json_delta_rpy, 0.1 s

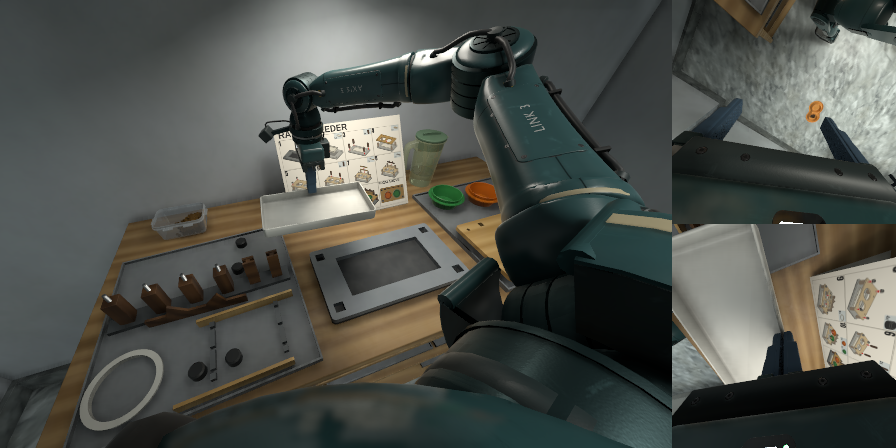R 547 -293 206, 0 -1 -100, 94 -34 0, 2. L 241 411 283, 1 0 -100, -98 -18 -1, 110. Base. Head -35 42. Camera 98 -48 541, 61 -43 -67, -58 -82 0

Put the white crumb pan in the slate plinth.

{"right": {"grip": 0.00}, "base": {"forward": -1.6, "left": -15.5, "turn_left": -1.8}}
